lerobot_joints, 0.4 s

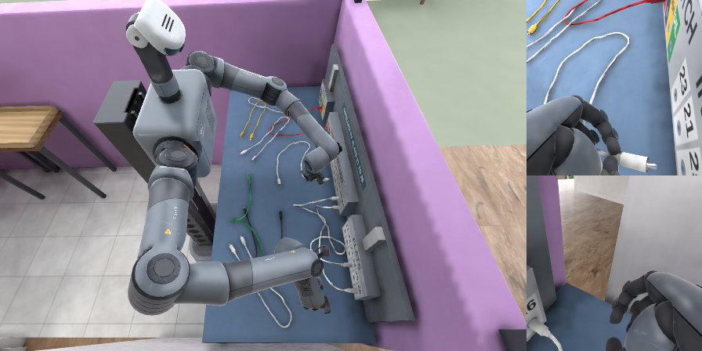R joints 76 104 -103 111 -130 55 -41, 486 -484 143, 40 11 -91, 9 -99 -8, 6, tips 18 30 107, 25 62 108, 6 44 75, -13 41 67. L joints 64 18 -68 68 -124 95 8, 545 -34 74, 43 -26 -87, 46 -76 45, 0, tips 15 -39 107, 25 -53 109, 6 -45 63, -14 -43 56. Torso joints 757. Base. Camera 333 -569 984, -3 53 -85, 100 -1 -4
{"right_j1.pos": 75.8, "right_j2.pos": 104.2, "right_j3.pos": -103.0, "right_j4.pos": 111.2, "right_j5.pos": -130.4, "right_j6.pos": 54.7, "right_j7.pos": -41.0, "right_grip.pos": 7, "right_thumb_x.pos": 17.5, "right_thumb_y.pos": 30.2, "right_thumb_z.pos": 107.4, "right_index_x.pos": 25.4, "right_index_y.pos": 62.3, "right_index_z.pos": 108.4, "right_middle_x.pos": 5.6, "right_middle_y.pos": 43.7, "right_middle_z.pos": 75.3, "right_ring_x.pos": -13.1, "right_ring_y.pos": 40.5, "right_ring_z.pos": 66.5, "left_j1.pos": 64.3, "left_j2.pos": 18.3, "left_j3.pos": -67.6, "left_j4.pos": 68.1, "left_j5.pos": -124.1, "left_j6.pos": 94.5, "left_j7.pos": 8.0, "left_grip.pos": 0, "left_thumb_x.pos": 15.0, "left_thumb_y.pos": -39.2, "left_thumb_z.pos": 107.3, "left_index_x.pos": 24.5, "left_index_y.pos": -53.5, "left_index_z.pos": 108.9, "left_middle_x.pos": 5.6, "left_middle_y.pos": -45.0, "left_middle_z.pos": 63.0, "left_ring_x.pos": -13.6, "left_ring_y.pos": -43.1, "left_ring_z.pos": 56.1, "t1.pos": 757.5, "forward.pos": 0.0, "left.pos": 0.0, "turn_left.pos": 0.0}

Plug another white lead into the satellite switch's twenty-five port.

{"right_j1.pos": 75.8, "right_j2.pos": 104.0, "right_j3.pos": -103.0, "right_j4.pos": 111.0, "right_j5.pos": -130.3, "right_j6.pos": 54.7, "right_j7.pos": -41.0, "right_grip.pos": 7, "right_thumb_x.pos": 17.5, "right_thumb_y.pos": 29.5, "right_thumb_z.pos": 107.9, "right_index_x.pos": 25.6, "right_index_y.pos": 62.3, "right_index_z.pos": 108.5, "right_middle_x.pos": 5.6, "right_middle_y.pos": 43.7, "right_middle_z.pos": 75.4, "right_ring_x.pos": -13.2, "right_ring_y.pos": 40.6, "right_ring_z.pos": 66.5, "left_j1.pos": 64.3, "left_j2.pos": 18.2, "left_j3.pos": -67.6, "left_j4.pos": 67.7, "left_j5.pos": -124.1, "left_j6.pos": 94.5, "left_j7.pos": 7.9, "left_grip.pos": 0, "left_thumb_x.pos": 18.2, "left_thumb_y.pos": -46.0, "left_thumb_z.pos": 104.0, "left_index_x.pos": 23.5, "left_index_y.pos": -46.7, "left_index_z.pos": 104.8, "left_middle_x.pos": 5.6, "left_middle_y.pos": -44.5, "left_middle_z.pos": 63.4, "left_ring_x.pos": -13.4, "left_ring_y.pos": -42.5, "left_ring_z.pos": 56.5, "t1.pos": 757.4, "forward.pos": -0.3, "left.pos": 0.0, "turn_left.pos": 0.0}
